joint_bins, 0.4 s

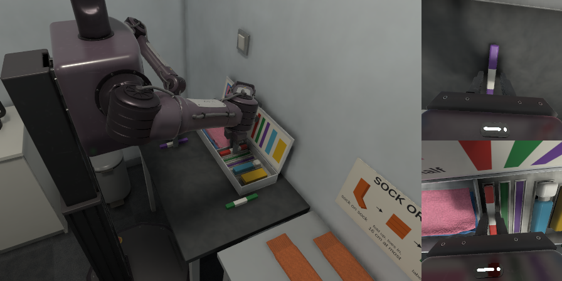R joints 71 -5 -101 51 -71 -9 146, 499 51 44, 0 0 -100, -1 -100 0, 16. L joints 65 59 -111 119 -56 -31 142, 285 225 21, 0 0 -100, 0 -100 0, 37. Torso joints 799. Base. Camera 7 -695 847, 34 68 -65, 90 -43 3

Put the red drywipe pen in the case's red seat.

133 133 134 141 120 125 135 24 128 129 128 129 128 127 128 87 128 128 128 128
